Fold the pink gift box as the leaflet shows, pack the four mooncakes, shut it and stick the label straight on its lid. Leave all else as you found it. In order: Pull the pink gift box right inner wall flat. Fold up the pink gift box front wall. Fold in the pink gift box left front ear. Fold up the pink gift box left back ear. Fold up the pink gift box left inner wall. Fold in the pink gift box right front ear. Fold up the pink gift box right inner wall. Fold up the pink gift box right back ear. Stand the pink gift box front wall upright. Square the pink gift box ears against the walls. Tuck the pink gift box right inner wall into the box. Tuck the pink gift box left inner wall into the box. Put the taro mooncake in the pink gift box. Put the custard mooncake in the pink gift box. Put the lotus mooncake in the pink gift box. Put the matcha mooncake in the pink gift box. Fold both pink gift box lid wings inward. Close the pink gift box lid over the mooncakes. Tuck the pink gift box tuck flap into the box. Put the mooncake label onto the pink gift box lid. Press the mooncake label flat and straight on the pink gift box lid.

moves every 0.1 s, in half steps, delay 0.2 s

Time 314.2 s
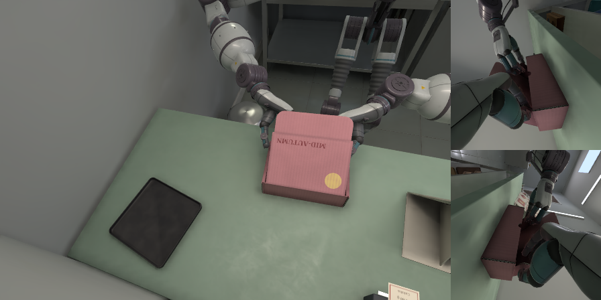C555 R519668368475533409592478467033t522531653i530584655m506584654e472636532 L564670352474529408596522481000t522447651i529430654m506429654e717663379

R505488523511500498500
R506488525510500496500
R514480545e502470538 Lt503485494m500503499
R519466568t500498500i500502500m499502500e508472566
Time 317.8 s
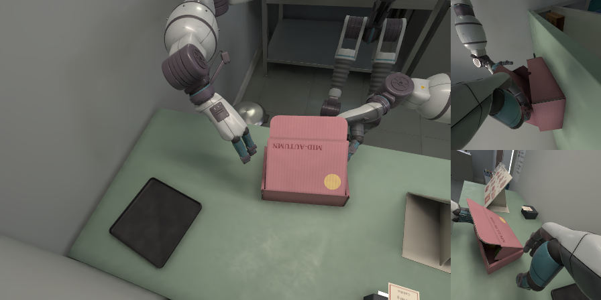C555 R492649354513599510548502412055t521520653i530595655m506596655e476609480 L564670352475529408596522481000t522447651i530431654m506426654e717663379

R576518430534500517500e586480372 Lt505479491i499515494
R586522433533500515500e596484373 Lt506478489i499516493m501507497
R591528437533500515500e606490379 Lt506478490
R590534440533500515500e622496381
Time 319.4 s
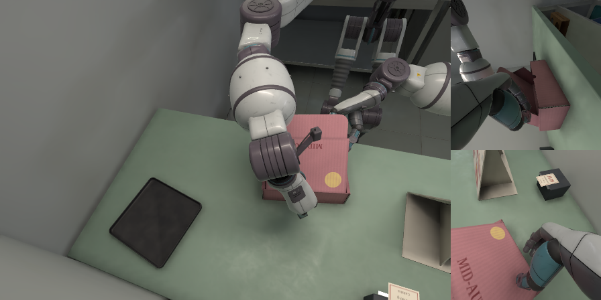C555 R526668330497582557541553426055t521520653i530595655m506596655e512608429 L565666362484540410597522492005t522451651i530428654m507423655e709663377

Rt500500501 L487482597547502485500t499506501i500495500m499497500e419488486
L481488599555502483500i500495500m500497500e411488489
R497504502493500497500 L479486576555502483500t500504500m500499500
R497506507482504494500 L479478539555502483500m500501500
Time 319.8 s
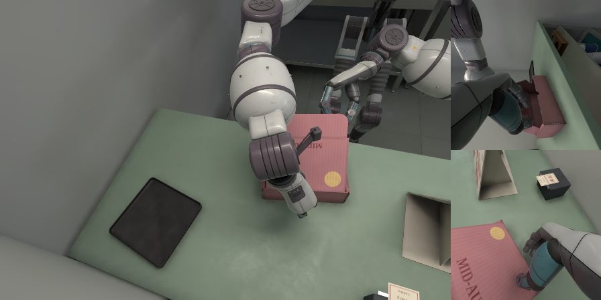C555 R526668330497582557541554426055t521520653i530595655m506596655e513608428 L566661380486555418598518496023t522462653i530421655m506417654e697662375

R495508510473506491500 L479476508558502483500
R494508513469506488500t499501500 L476474496558502483500m500501500
R494512513471506487500t499502499 L475476490556502484500
R496514512471508487500t498502499 L472478485556502484500
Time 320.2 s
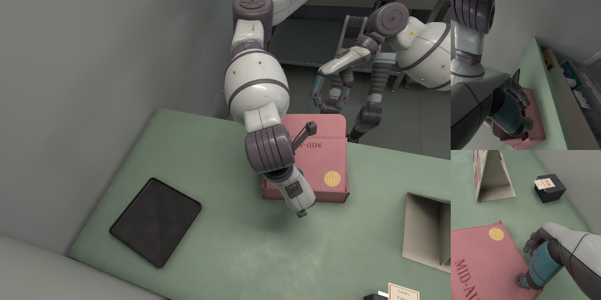C555 R526669330500587549541545420056t522519654i530595655m506596655e505608435 L562658394495586449600506499030t521467653i530417655m506416654e684659374

R498512508477506489500 L471484476553502486500
R498508504 L470488467544502487500
Rt498503500 L467494454530502491500
R499508498497500499500 L463502440515500498500
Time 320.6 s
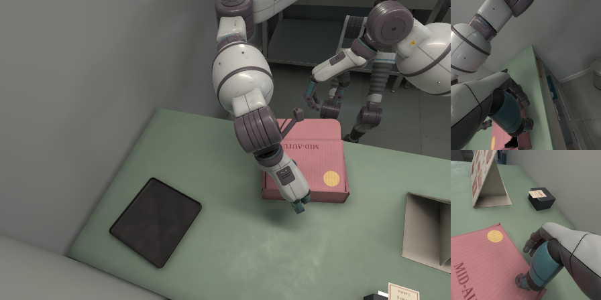C555 R525670332509594532540526412057t522519653i530595655m506596655e494612448 L557655392505599486600495497030t521467653i530417655m506416654e675657374

R500508500t498504500 L468506447
L482504471
Rt498505500
hold
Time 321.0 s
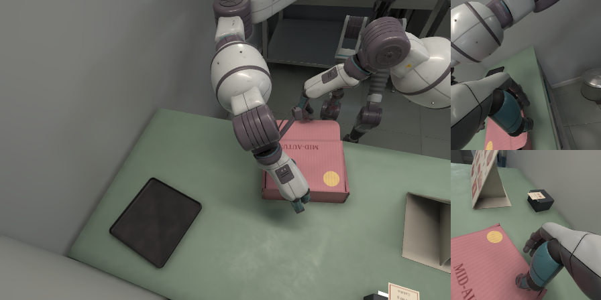C555 R525670332509595531540525412057t522518653i530595655m506596655e493613449 L550654383509600501599491495030t521467653i530417655m506416654e669655374

hold
Rt498504499
hold
R499506498t499504499 L500500496
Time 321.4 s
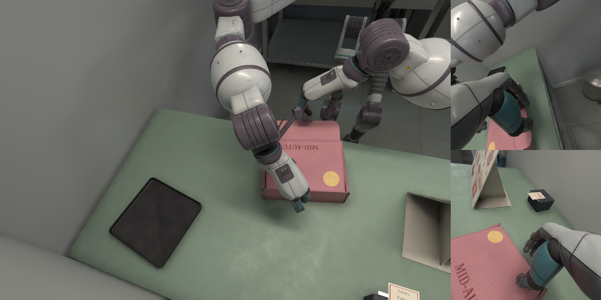C555 R525670332509595531540525412056t521520653i530595655m506596655e493613449 L549654382508600500600492495030t521467653i530417655m506416654e669655374

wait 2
Rt500503500
hold
L499504498
Rt500502500 L491520494
L483538487
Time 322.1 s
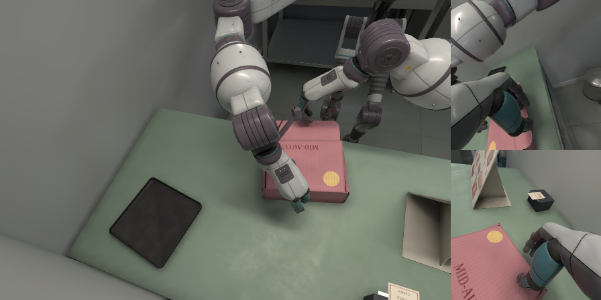C555 R525670332510595531540524412054t520521653i530595655m506596655e493613449 L549654382508600500600492495030t521467653i530417655m506416654e669655374

Rt501502501 L478550488
Rt501501501 L480550491
L489552502i499498500m500499501
R500500500500500500500t502499500 L497548514
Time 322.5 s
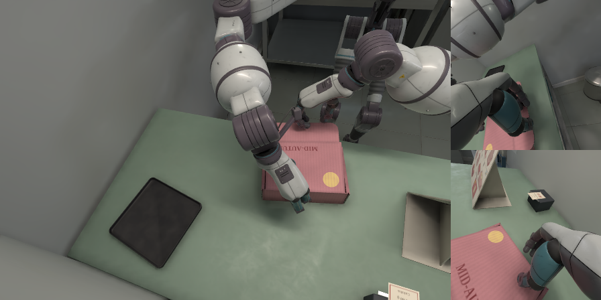C555 R525671332509595530540524412052t520523653i530595655m506596655e493613449 L547660380508600500600492495029t521467653i530418654m506418654e668658375

R502496499507498503500t501498500 L502544515m500498501e513520506
R502494499515494505500 L501540506
R503494498519492507500 L500536493i500501500
R505496497520492509500 L501538486
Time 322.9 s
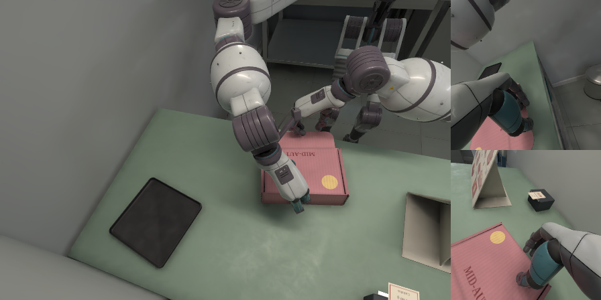C555 R525671332509595531540525412053t522522654i530596655m506596655e494613448 L545669381508600500600492495030t521467653i529416655m506417654e669663377

R503498498520492509500i500499500e538482458 L499536479
R504496500519492507500i500498500 L499532475m499498502
R503498501512494504500i500497500 L500522481m499497502
Ri501495500 L501512494
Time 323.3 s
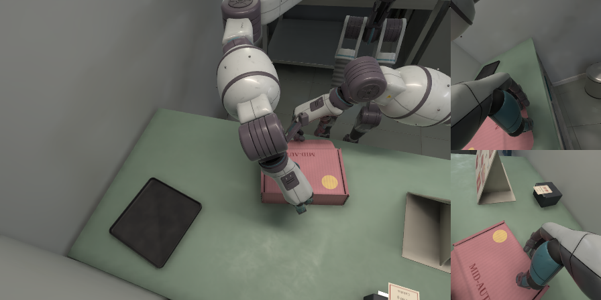C555 R525669332502590544543539418056t522521654i530598655m506596655e501610440 L545677380508600499600492495029t521467653i529417654m506418654e671665378

R499502503503498501500i501494500 L504506526m499496502
L506504552
Ri501494500 L508492559503498501500m499496502
Ri501495499 L505474546505498504500
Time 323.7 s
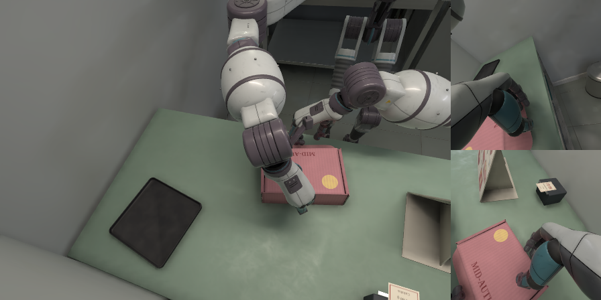C555 R526669332500588548544544421056t522521654i529599655m506596655e504609436 L545679379508600500600492495029t521467653i529417654m506418654e671667378

L500452531510496508500
L496440517512494512500
Ri500499500 L497458507510496508500m501502499
L499484503
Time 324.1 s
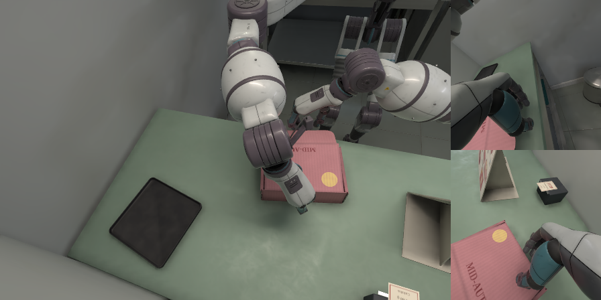C555 R526669332499587549544544422053t522521654i530593654m506596655e504609436 L546676389506600502600494496031t521467653i529417654m505414656e671668379

Ri500501500 Lm501502499
Lm500501499
Ri500502500
hold
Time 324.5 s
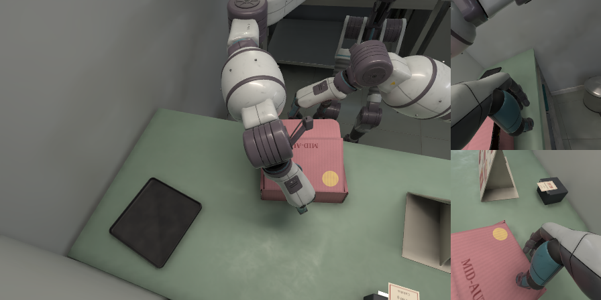C555 R526669332499587549544544422054t522521654i530594654m506596655e504609436 L545668391501600507600499498030t521467653i529417654m506416655e671668379

R502502499
hold
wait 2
L495474491507498500500
L490450483513498499500
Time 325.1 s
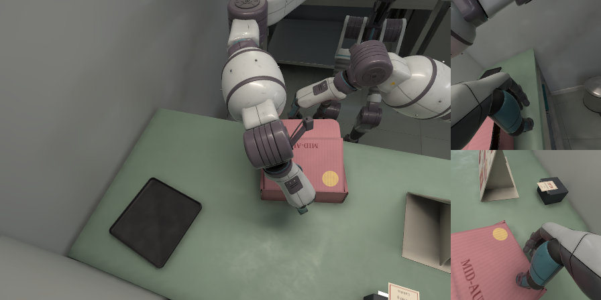C555 R526669332499587549544544422054t522521654i530595654m506596655e504609436 L545668391501600507600499498030t521467653i529417654m506417654e671668379

L486436478516498499500
L488444477515498498500
L492466475511498498500
L494492475
